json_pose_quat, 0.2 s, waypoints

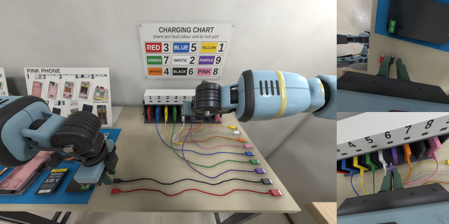R 620 -112 106, 64 -1 -77, -1 -100 1, 7. L 380 191 37, -1 0 -100, 100 1 -1, 21. Base. Head 0 37. Camera 217 0 426, 80 0 -61, 0 -100 0
{"right": {"position": [0.620, -0.112, 0.106], "rotation": [0.007, 0.940, -0.002, 0.341], "gripper": 0.007}, "left": {"position": [0.380, 0.191, 0.037], "rotation": [0.004, -0.703, -0.711, 0.003], "gripper": 0.021}, "base": [0.000, 0.000, 0.000], "head": [0.000, 0.650]}

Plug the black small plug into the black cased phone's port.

{"right": {"position": [0.624, -0.118, 0.084], "gripper": 0.000}, "left": {"position": [0.379, 0.191, 0.022], "rotation": [0.001, -0.709, -0.705, 0.006]}}
